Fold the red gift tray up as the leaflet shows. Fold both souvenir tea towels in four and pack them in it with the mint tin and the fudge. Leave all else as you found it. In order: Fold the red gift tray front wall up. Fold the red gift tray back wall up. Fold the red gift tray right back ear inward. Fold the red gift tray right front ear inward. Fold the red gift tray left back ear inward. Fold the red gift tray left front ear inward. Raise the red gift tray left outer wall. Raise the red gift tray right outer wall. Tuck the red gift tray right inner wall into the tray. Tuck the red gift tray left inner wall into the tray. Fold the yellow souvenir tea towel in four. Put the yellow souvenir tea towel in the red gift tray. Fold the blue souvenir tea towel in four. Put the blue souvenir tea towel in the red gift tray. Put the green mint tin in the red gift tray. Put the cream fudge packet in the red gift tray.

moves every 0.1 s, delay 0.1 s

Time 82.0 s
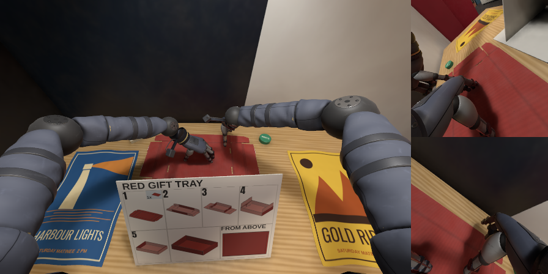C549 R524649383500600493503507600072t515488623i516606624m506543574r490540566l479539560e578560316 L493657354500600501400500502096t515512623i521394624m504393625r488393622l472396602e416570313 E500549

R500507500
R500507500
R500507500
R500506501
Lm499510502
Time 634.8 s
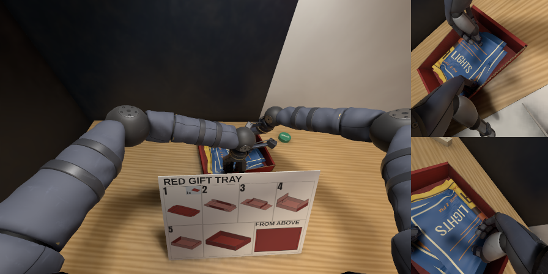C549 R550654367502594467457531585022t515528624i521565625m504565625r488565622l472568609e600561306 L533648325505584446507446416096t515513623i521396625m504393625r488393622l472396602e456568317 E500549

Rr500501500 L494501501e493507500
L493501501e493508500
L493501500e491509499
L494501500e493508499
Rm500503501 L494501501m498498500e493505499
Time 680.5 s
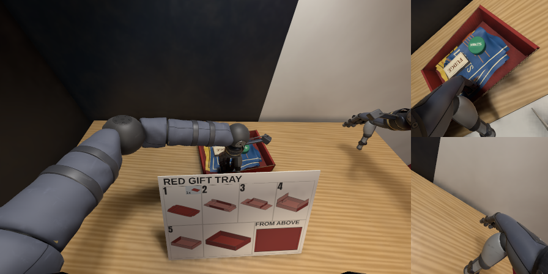C549 R646620358500600501515499599096t515488623i521606624m504606625r487607622l472604602e637550257 L529648330505584446508446416096t515512623i521397625m504394626r488394621l472396602e452573316 E500549

Lm499496500
hold
hold
hold
Lm500496499
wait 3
L498501499
L496501499
L495502500m499496499
L495502500499500500500
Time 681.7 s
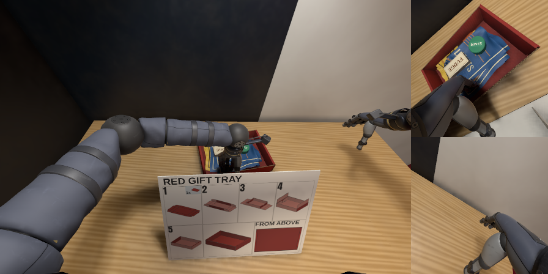C549 R646620358500600501515499599096t515488623i521606624m504606625r487607622l472604602e637550257 L528648329505584447508446416096t515512623i521396625m505393625r488394621l472396602e451573316 E500549

L495502500
L495501499
L495501499m498497499
L495502500
L495502500
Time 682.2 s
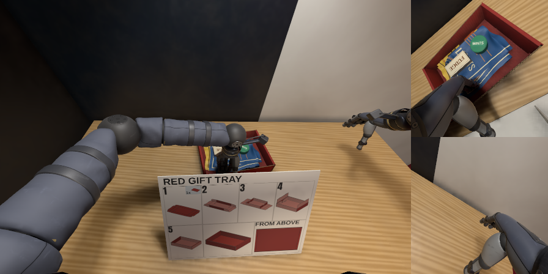C549 R646620358500600501515499599096t515488623i521606624m504606625r487607622l472604602e637550257 L527648329505584446508446416096t515512623i521396625m505392625r488394621l472396602e449573316 E500549

L495501499m498498500
hold
hold
hold
Lm498499500
Lm498500501
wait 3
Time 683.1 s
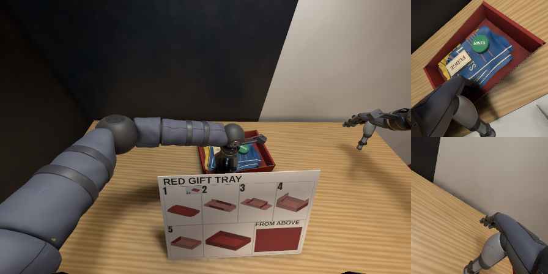C549 R646620358500600501515500599096t515488623i521606624m504606625r487607622l472604602e637550257 L525648329505584446508446416096t515512623i521396625m504394625r488394621l472396602e448573316 E500549

Lm499499500
hold
Lm500499500
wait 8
Lm500500499
hold
hold
hold
hold
Li500498499m500499501
Li500497499
hold
Li500497499
Li500499500
hold
hold
hold
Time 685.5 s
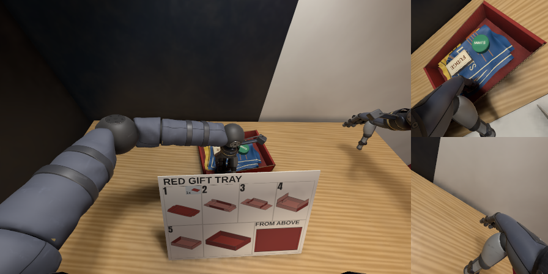C549 R646620358500600501515499599096t515488623i521606624m504606625r487607622l472604602e637550257 L525648329505584446508446416096t515512623i521394624m504394625r488394621l472396602e448573316 E500549

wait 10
Li500499499
hold
Lm500500499
hold
hold
Li500502500
Li500504501
Li500505502m499499501
Li500502502
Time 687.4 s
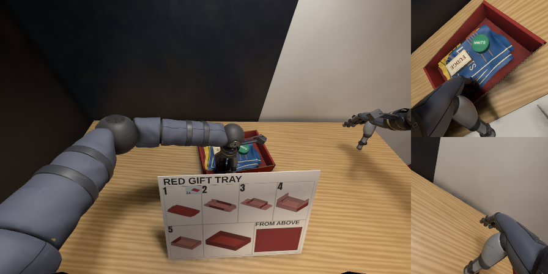C549 R646620358500600501515500599096t515488623i521606624m504606625r487607622l472604602e637550257 L525648329505584446508446416096t515512623i521396624m504394624r488394621l472396602e448573316 E500549

Li500498500
Li500497499
hold
Li500496499
hold
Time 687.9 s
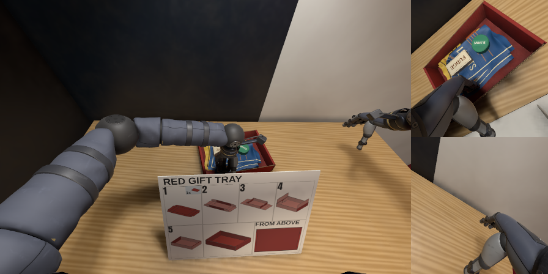C549 R646620358500600501515499599096t515488623i521606624m504606625r487607622l472604602e637550257 L525648329505584446508446416096t515512623i521399626m504394625r488394621l472396602e448573316 E500549

hold
hold
Lm500499500
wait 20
Lm499499499
hold
hold
L498501500
L496501500
L495500500
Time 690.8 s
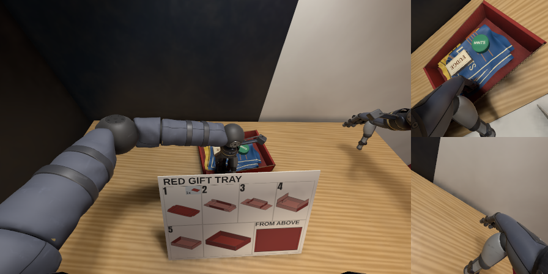C549 R646620358500600501515500599096t515488623i521606624m504606625r487607622l472604602e637550257 L525648329505584446508446416096t515512623i521396625m504394625r488394621l472396602e447573316 E500549

L496500499m500499501
L496500499i500498499
L496500500
L496501500
L496500500
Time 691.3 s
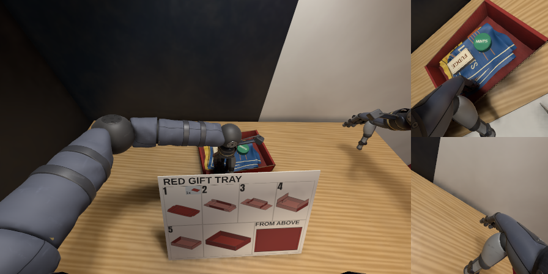C549 R646620358500600501515500599096t515488623i521606624m504606625r487607622l472604602e637550257 L523648329505584446508446416096t515512623i521397625m504394626r488394621l472396602e446573316 E500549

L496500500i500497499m499498500
L496500500
hold
hold
hold
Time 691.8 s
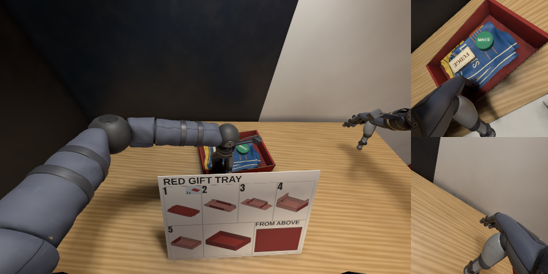C549 R646620358500600501515499599096t515488623i521606624m504606625r487607622l472604602e637550257 L521648329505584446508446416096t515512623i521396625m504394626r488394621l472396602e444573316 E500549

hold
Lm499499499
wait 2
L500494500
L500488500
L500485500
L498483500m501501500
L493473502
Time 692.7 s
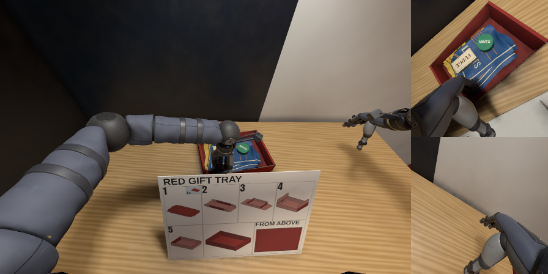C549 R646620358500600501515500599096t515488623i521606624m504606625r487607622l472604602e637550257 L522644329505584446508446416096t515512623i521396625m503393625r488394621l472396602e444571317 E500549

L487463504e486476504
L484458505
L483457505
L484458505
L485461505
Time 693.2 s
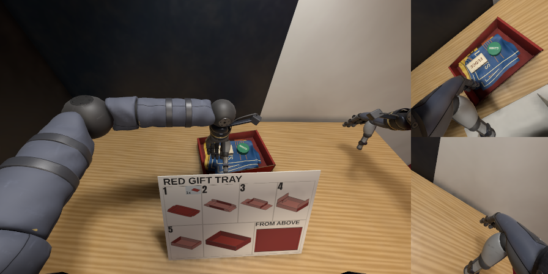C549 R646620358500600501515500599096t515488623i521606624m504606625r487607622l472604602e637550257 L515625331505584446508446416096t515512623i521396625m504394625r488394621l472396602e436560318 E500549

L491476503
L497491501
hold
hold
L500501500
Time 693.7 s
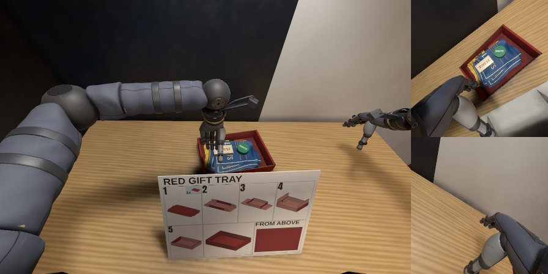C549 R646620358500600501515500599096t515488623i521606624m504606625r487607622l472604602e637550257 L511614332505584446508446416096t515512623i521396625m504394625r488394621l472396602e432555318 E500549

hold
L499501500
hold
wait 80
R481501496496498500500 L486500502501500500500
R462502492492496500500 L472499504503499500500
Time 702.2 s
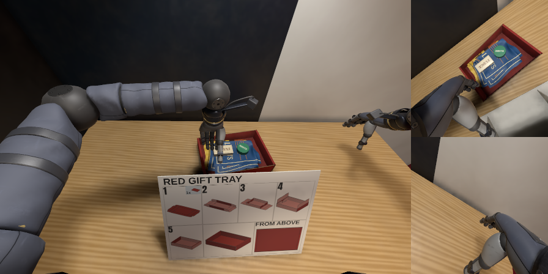C549 R643620357499600498514502599096t515488623i521606624m504606625r487607622l472604602e636550257 L509614333505584446508446416096t515512623i521396625m504394625r488394621l472396602e429555317 E500549

R454500490490495499500 L465499505504499500500e469494493
R453500490490495499500 L465499505504499501500
R455502490491495500500 L467499505503499501500
R456503490491495500500 L469499505503499501500
R457502489490495500500e495493514 L469499505503498501500
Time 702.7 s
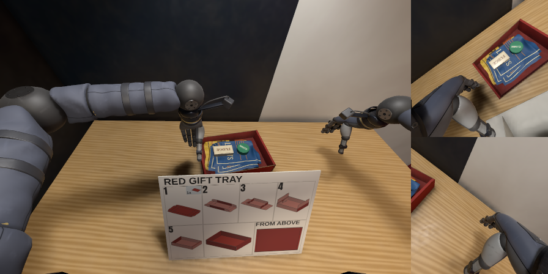C549 R622621351501599483506517598096t515488623i521606624m504606625r487607622l472604602e636548260 L493614336505587452510451413096t515512623i521396625m504394625r488394621l472396602e417553314 E500549

R455502490490495500500e493491518 L467499504503498501500
R454502490491495500500e492490519 L466499504503499500500
R455502490490495500500e490494523 L467499505504499500500
R456502490490495500500e489493523 L468499505504499501500
R456503490491495500500e486493526 L468499504503499501500
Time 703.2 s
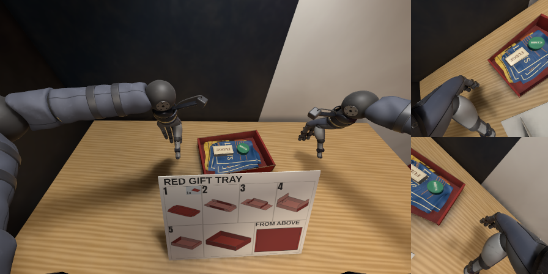C549 R598622345504594465497535594096t515488623i521606624m504606625r487607622l472604602e632545269 L475614338506591458513458410096t515512623i521396625m504394625r488394621l472396602e402552307 E500549

R456502490491495500500 L467499505503499501500
R455502489490495500500 L467499505503499501500
R454502489490495500500 L467499505503499501500
R455502490491496500500 L468499505504499500500e480496481
R456503490491496500500 L468499504504498500500
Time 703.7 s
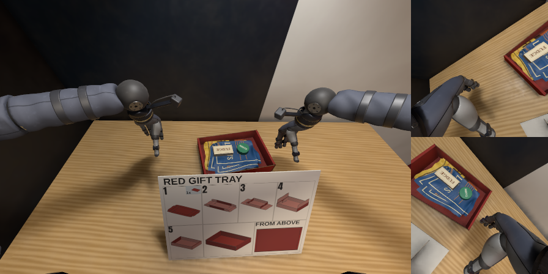C549 R573623339509586450488551585096t515488623i521606624m504606625r487607622l472604602e624541284 L458613341505593463515463408096t515512623i521396625m504394625r488394621l472396602e389552297 E500549

R456504490492496500500e475498528 L468498504503498501500
R459511489495497500500e477500524 L467499504503499501500
R466519489e481505519 L467499505504499501500
R479523492e487508513 L468500504503499501500
R492523497500500501500e491510509 L469499505503499500500
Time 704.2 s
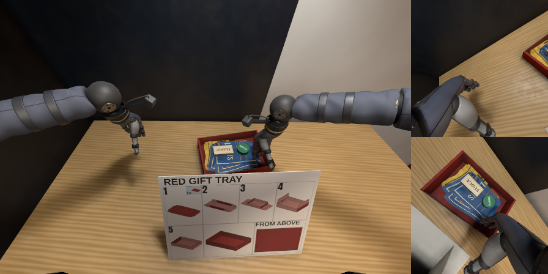C549 R553629333512581442485559579096t515488623i521606624m504606625r487607622l472604602e612542297 L440613344505595470518469406096t515512623i521396625m504394625r488394621l472396602e379551286 E500549

R498523499 L468499505504499500500
R499522499 L470499504503499501500
R499513500 L481499502502499501500
R500504500
L500500500
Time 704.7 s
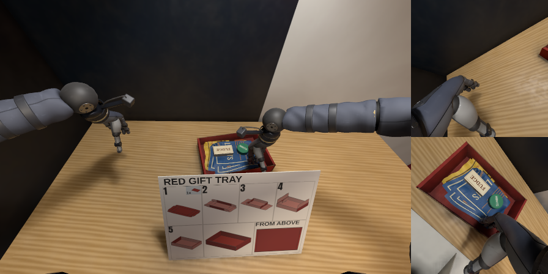C549 R551639333511581442484559579096t515488623i521606624m504606625r487607622l472604602e609547301 L426613346505597475519474405096t515512623i521396625m504394625r488394621l472396602e373552277 E500549

L501500500
hold
hold
hold
R499499501 L500499500
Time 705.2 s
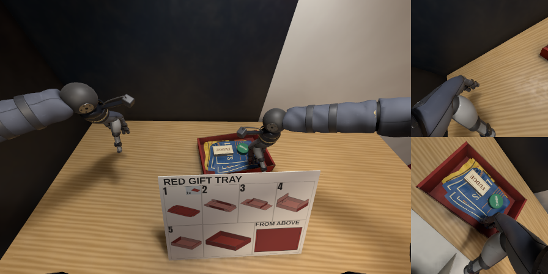C549 R551639333511581442484559579096t515488623i521606624m504606625r487607622l472604602e609547301 L426613346505597475520474405096t515512623i521396625m504394625r488394621l472396602e372552277 E500549

hold
hold
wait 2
R500506500
R501512500
R501515500
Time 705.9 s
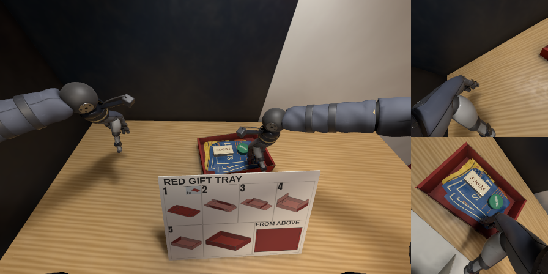C549 R551641333511581442484559579096t515488623i521606624m504606625r487607622l472604602e608548301 L426613346505597475520474405096t515512623i521396625m504394625r488394621l472396602e372552277 E500549

R501514501
R500510501
R500506500
R500504500
R500504500
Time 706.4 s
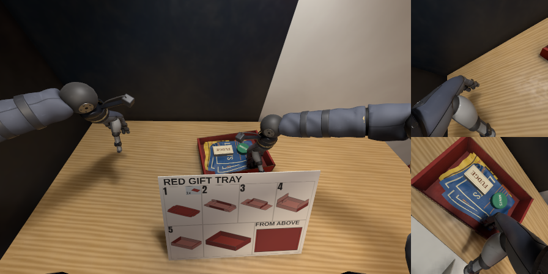C549 R551646333511581442484559579096t515488623i521606624m504606625r487607622l472604602e607551302 L426613346505597475520474405096t515512623i521396625m504394625r488394621l472396602e372552277 E500549

R500505500
R500505500
hold
hold
hold
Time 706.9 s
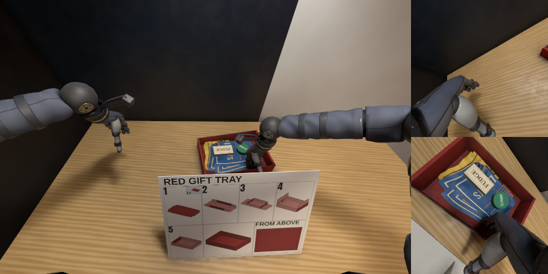C549 R551648334511582443484558580096t515488623i521605624m504605625r487607622l472604602e607552302 L426613346505597475520474405096t515512623i521396625m504394625r488394621l472396602e372552277 E500549

Rm500502500
hold
Ri501501500
hold
Rm501503500
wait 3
Ri500502499
Rm500504500
hold
hold
Ri500503499
Ri500503499
Rm500505499
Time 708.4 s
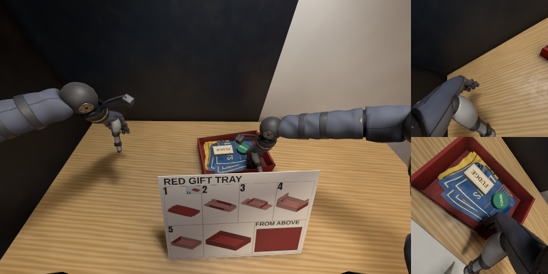C549 R551648334511582443484558580096t515488623i521604625m504605626r487607622l472604602e607552302 L426613346505597475520474405096t515512623i521396625m504394625r488394621l472396602e372552277 E500549

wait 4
Ri500502499m500505499
hold
hold
Ri500502499
Rm500506499
Ri500503499
hold
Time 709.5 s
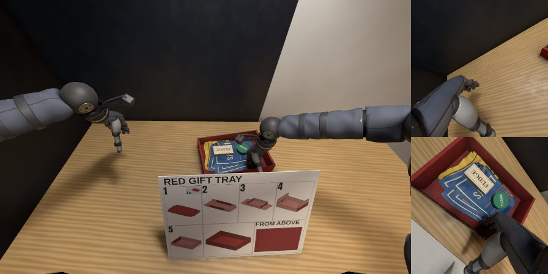C549 R551648333511582443484558580096t515488623i521602625m504606625r487607622l472604602e607552302 L426613346505597475520474405096t515512623i521396625m504394625r488394621l472396602e372552277 E500549

hold
R502502500
R504502500
R505502500m500506499
R505502500 L501500501
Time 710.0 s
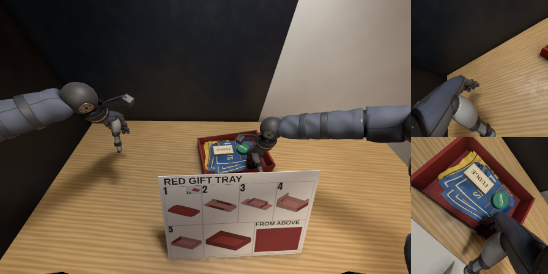C549 R551648334511582443484558580096t515488623i521605625m505606625r487607622l472604602e607552302 L426613346505597475520474405096t515512623i521396625m504394625r488394621l472396602e373552277 E500549

R506502501
R506502501
R506502500
R506502500m498505500
R506502500e501498499
